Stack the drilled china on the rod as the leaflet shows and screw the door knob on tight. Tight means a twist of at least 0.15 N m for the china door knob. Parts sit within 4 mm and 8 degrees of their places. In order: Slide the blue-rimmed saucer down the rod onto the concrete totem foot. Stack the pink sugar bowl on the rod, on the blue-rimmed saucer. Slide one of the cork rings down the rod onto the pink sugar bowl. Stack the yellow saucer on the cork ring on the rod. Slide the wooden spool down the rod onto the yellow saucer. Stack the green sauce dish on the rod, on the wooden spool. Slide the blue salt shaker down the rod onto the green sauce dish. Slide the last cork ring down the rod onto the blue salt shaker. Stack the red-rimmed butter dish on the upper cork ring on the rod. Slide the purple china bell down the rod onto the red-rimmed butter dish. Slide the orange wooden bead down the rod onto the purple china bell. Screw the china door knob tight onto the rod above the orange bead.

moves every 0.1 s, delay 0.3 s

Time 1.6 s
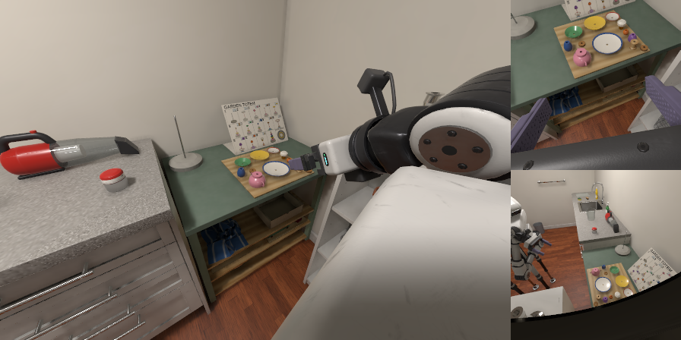C534 R531546328483556581594485530110e572598273 E456533

hold
R500499500
R500495500e500495500
R500489500e500489500
R500483500e500483500
R500479500e500479500
R500474500e500474501
R500472500e500472501
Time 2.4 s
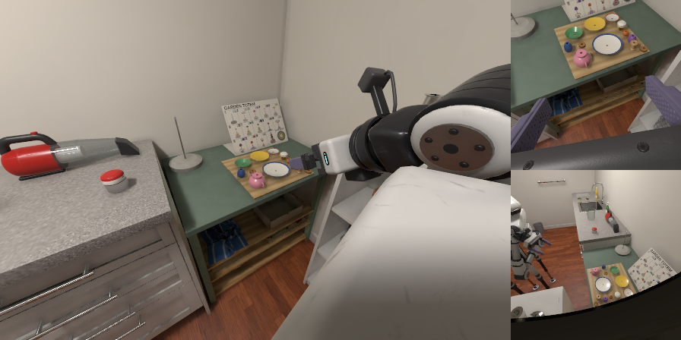C534 R532545328483556581594485530110e572596273 E456533

R500473500e500473501
R500476500e500476500
R500478500e500478500
R500480500e500480500
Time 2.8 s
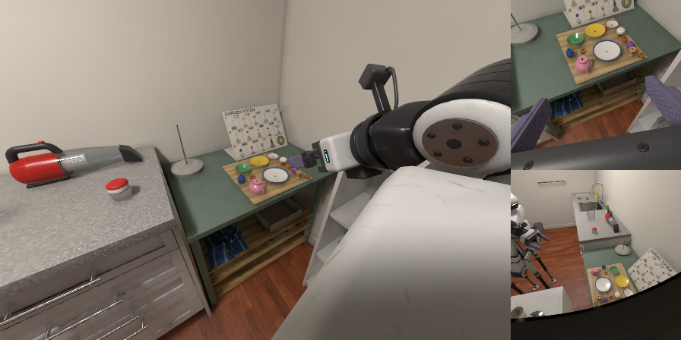C534 R532544328483556581594485530110e572595273 E456533

R500481500e500481500
R500481500e500481500
R500480500e500480500
R500481500e500481500
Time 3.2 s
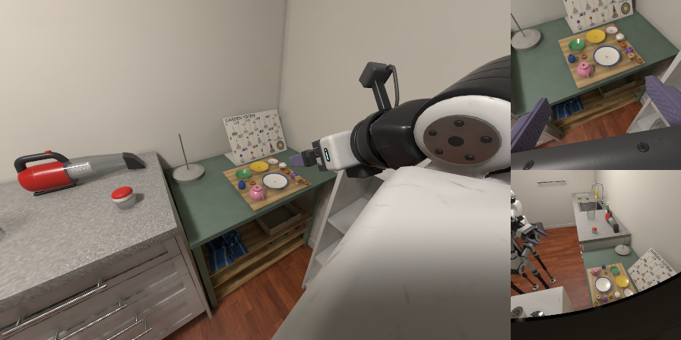C534 R532544328483556581594485530110e572596273 E456533

R500481500e500481500
R500482500e500482500
R500481500e500481500
R500482500e500482500
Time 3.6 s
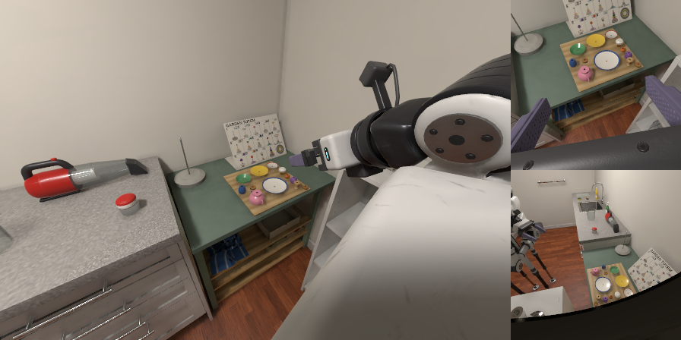C534 R531544328483556581594485530110e572595273 E456533

R500483500e500483500
R500484500e500484500
R500483500e500483500
R500482500e500482500
